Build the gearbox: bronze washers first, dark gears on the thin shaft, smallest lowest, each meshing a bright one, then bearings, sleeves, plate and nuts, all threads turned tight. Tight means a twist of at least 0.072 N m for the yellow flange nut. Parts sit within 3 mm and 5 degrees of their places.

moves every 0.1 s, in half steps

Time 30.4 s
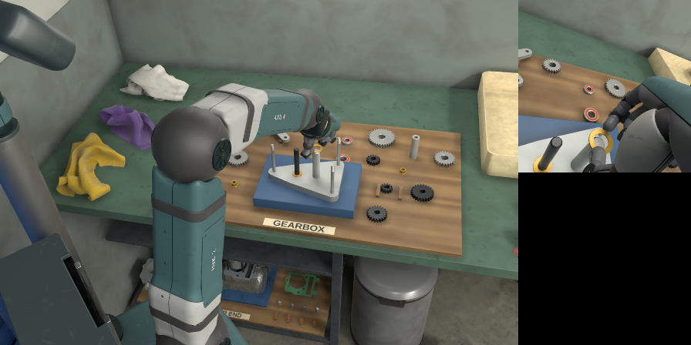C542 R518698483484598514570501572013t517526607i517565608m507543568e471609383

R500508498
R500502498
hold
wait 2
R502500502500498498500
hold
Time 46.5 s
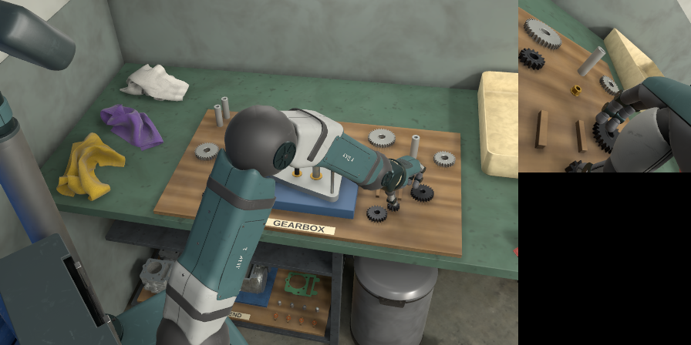C542 R566721470515598515571479568052t516514624i524580626m507580625e492618394

R506502472500504500500
R506502472500504500500
R505502474500504500500t499498501
R505502478t498498501
R503502486500502500500
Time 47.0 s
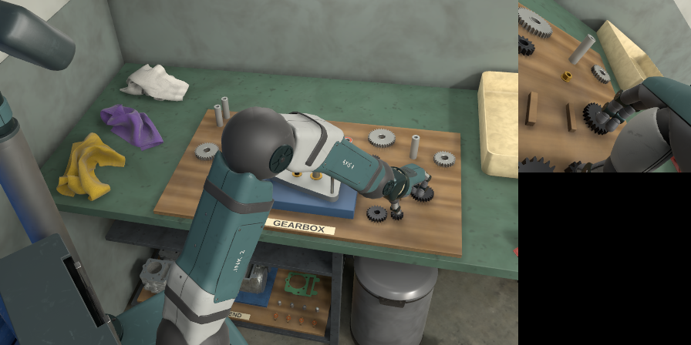C542 R567721464515598514573479565052t516513625i524580626m507580625e492617391

hold
hold
hold
hold
R500488500
R498476498498500502500t499498499
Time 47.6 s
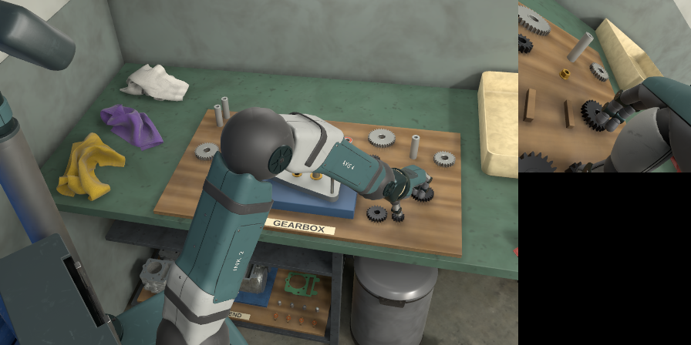C542 R567721463515598514573480565053t514513625i524580626m507580625e491616391

R491472489493502510500t500499499
R481478481489504517500t501501500
R475492477487506523500
R475504479487506523500
R485506487491504516500
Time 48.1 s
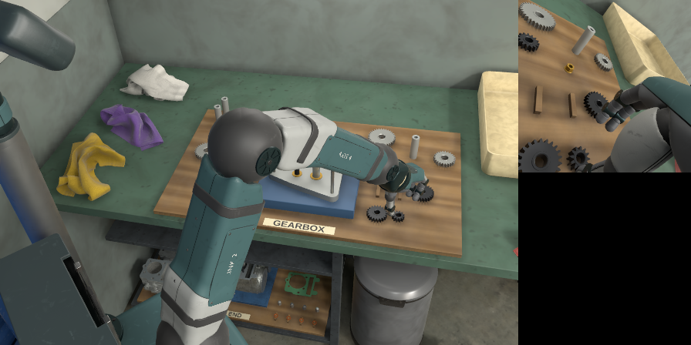C542 R561717458501600505578497563053t515513625i524580626m507580625e488614387

hold
R500500498
hold
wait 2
R498506500t500505500i500495500m500495500
R498514500
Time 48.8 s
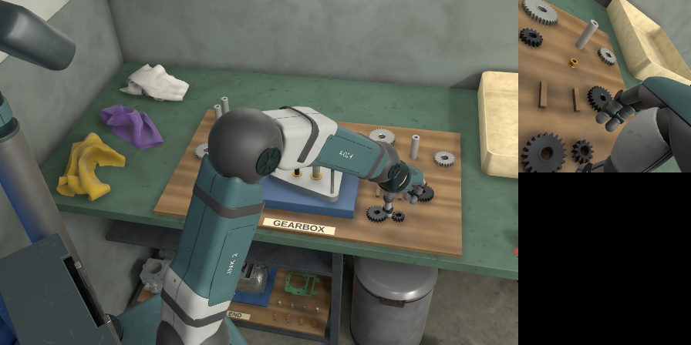C542 R561718457498600503578500562051t515514625i524579626m507580625e488614387

R500526500i500495500m500495500
R500536500t500505500i500494500m500495500
R500532500t500505500i500494500m500495500
R500522500500500500500t500505500i500494500m500495500
Rt500505500i500494500m500495500
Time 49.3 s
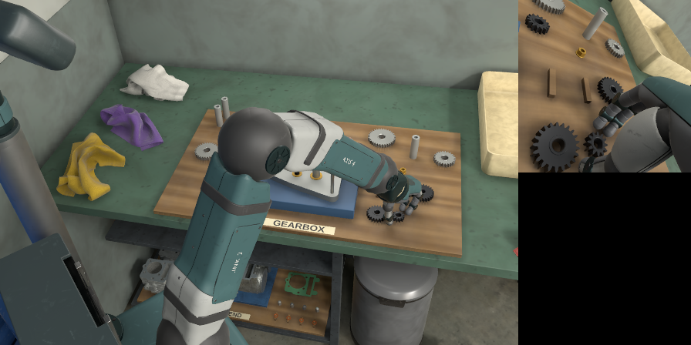C542 R561725457498600503578500562035t515521625i524570626m507571625e491616390

Rt500506500i500494500m500495500
Rt500506500i500494500m500495500
Rt500508499i500494500m500495500
R502506500t500509499i500494500m500495500
Ri500494500m500495500
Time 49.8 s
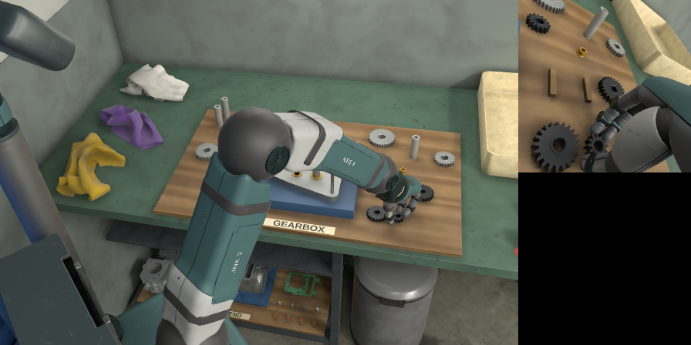C542 R560725457498600503578500562023t515525625i524561626m507564625e491616390

Rt500502499i500493499m500495500
Rt500506499i499497499m500498499
Rt501511497i499497498m500497498
Rt501516496i499497498m499496498
Rt501514496
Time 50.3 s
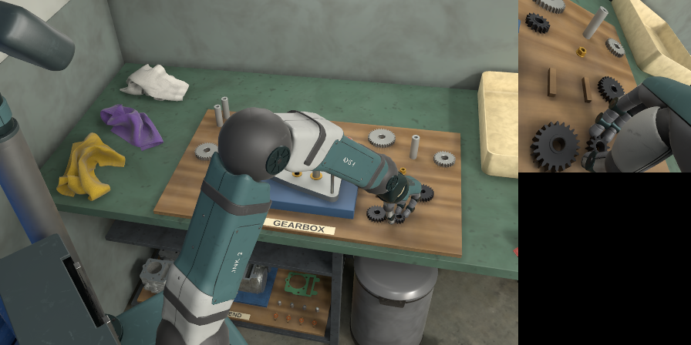C542 R561725457498600503578500562019t515527624i524558625m507563625e491616390

R500502500t501513497i499495499m500494498
R500496500m500494498
R500486500
R498470502
R492456504500498500500
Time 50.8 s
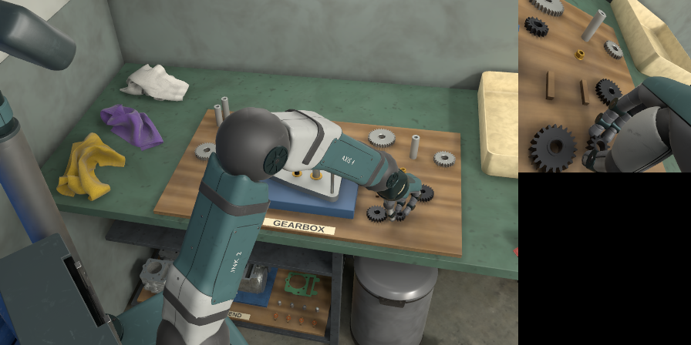C542 R560722457498600503578500562018t515528624i524558626m506563625e490615389

R473444515500494500500
R453434525500490500500
R436430532500486500500
R430430536500484500500
R428430540500482500500
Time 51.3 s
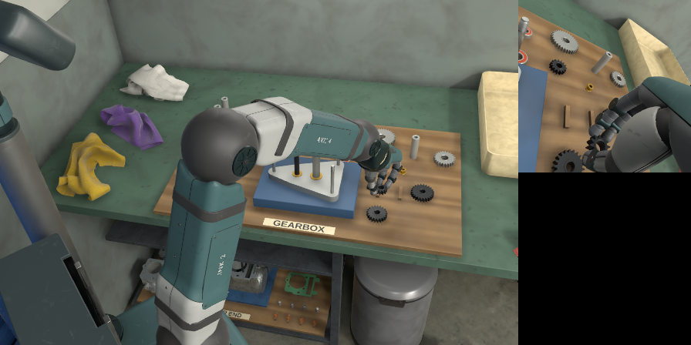C542 R548706464498600503572500570018t515528624i524558626m506563625e479610383

R426432542500482500500
R421436544500482502500
R419444548500480502500
R415466553500478500500
R407488555500478500500t500511497i499495498
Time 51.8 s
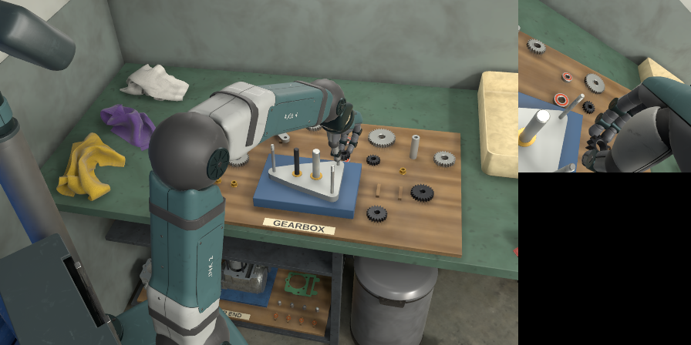C542 R528691475498600502558500581018t515528624i524558626m506563625e471608379

R405500553500478502500
R407504547500478502500
R422508536500482500500
R443510525502488500500
R467506514502494500500
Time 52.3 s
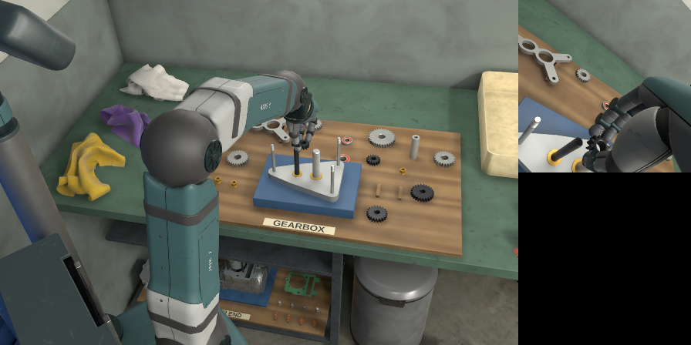C542 R508692485497600502543500590018t515528624i524558625m506563625e468608380

hold
hold
hold
R494510504500498502500
R492516508
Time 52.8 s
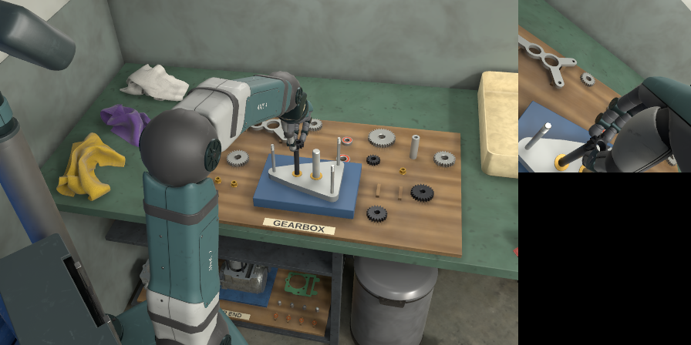C542 R506693486497600502542500591018t515528624i524558625m506563625e468608381

R494514506500498500500
R498506502
R500506500
R500512500
R500524500
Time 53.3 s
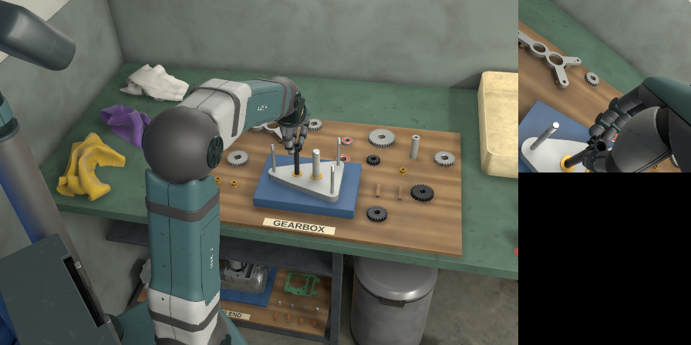C542 R506696487497600502542500591018t515528624i524558625m506563625e469608383

R500536500
R500550500
R500558500
R500556500
R500548500
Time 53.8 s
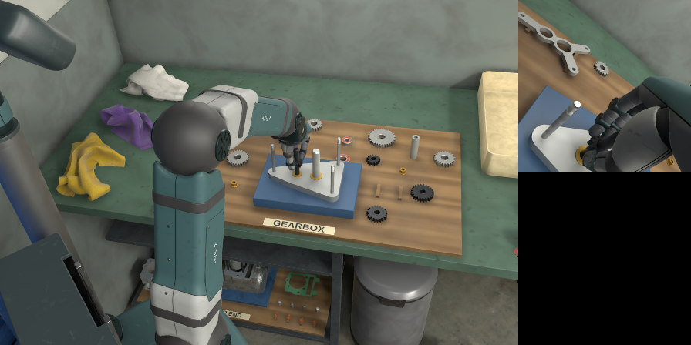C542 R506708487497600502542500591018t515528624i524558625m506563625e471610388

R500532500
R500520500
R500510500
hold
hold
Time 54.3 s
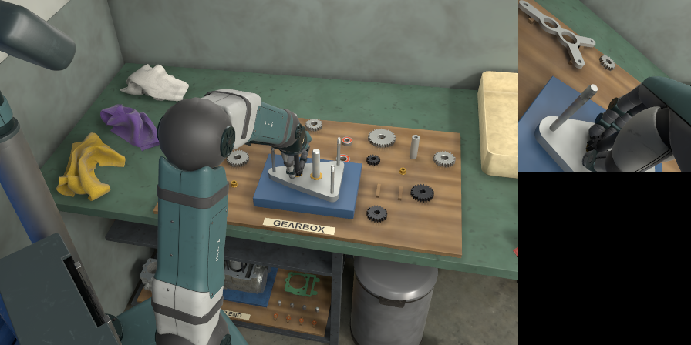C542 R506713487497600502542500591018t515528624i524558625m506563625e472611390

R500498500t500509498i499497499m500495498
R500494500t500503500i500499500m500498500
R500484500t500499500i500501500m500501500
R500468500t500497500i500503500m500503500
R500440500t500495500i500505500m500505500
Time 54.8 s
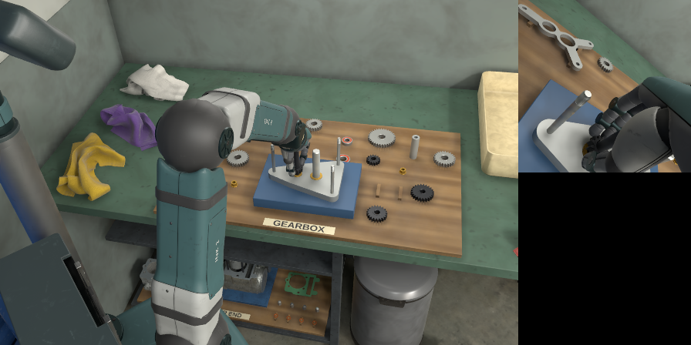C542 R506710487497600502542500591021t514526624i524559625m506565625e471610389

R502416502t501484500i501520500m500516500
R512404507500502500500t501474500i500528501m500526500
R527406518498504500500t501474500i499531500m500525500
R554436537498508500500t500482499i499522499m500520499
R579474555500510500500i500513499
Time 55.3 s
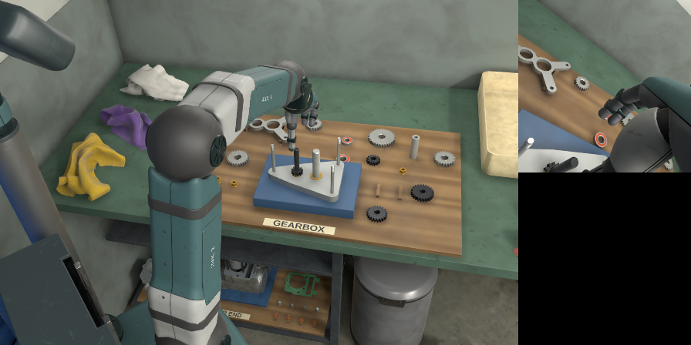C542 R511688491497600502544500590081t515497625i523593626m506594626e470609385

R592504565500512500500t500497500
R595518563500510500500m500502500
R593530561500510498500
R591540559502510498500
R587550557502508498500
